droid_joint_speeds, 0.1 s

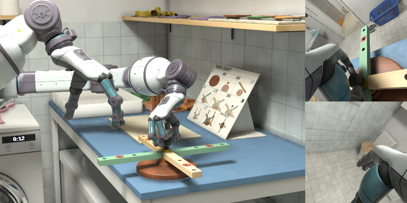R joints 134 84 -65 104 72 -97 43, 640 -609 291, 0 0 -100, 87 -49 0, 119, tips 21 -14 152, 30 130 154, 6 130 155. L joints 126 11 -81 63 121 -78 -85, 824 -164 93, 20 -17 -96, 66 75 0, 16, tips 25 -32 133, 26 -82 135, 9 -55 80. Torso joints 286. Camera 796 -1773 547, -1 98 -19, 100 1 -1

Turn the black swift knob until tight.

[0.00, -0.01, 0.00, 0.00, 0.00, 0.00, 0.00, 0.00, 0.000, 0.000, 0.000, 0.000, 0.000, 0.000, 0.000, 0.000, 0.000, -0.01, -0.50, 0.12, -0.87, 0.02, -1.11, -1.40, 0.99, 0.000, 0.000, 0.000, 0.000, 0.000, 0.000, 0.000, 0.000, 0.000, 0.001]
